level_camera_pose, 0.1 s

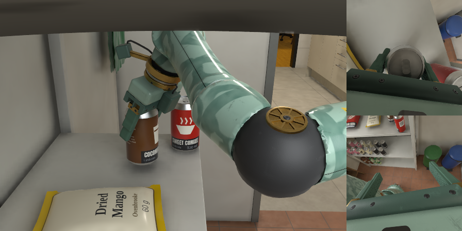R 448 99 832, -71 67 -22, -27 3 96, 110. L -69 276 628, -38 89 25, 57 1 82, 65. Camera 361, 0 37 93, 100 0 0
R612525458429567478473503596110 L483569407462589525557501582065

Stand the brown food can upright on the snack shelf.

L495569402463589525557501582055
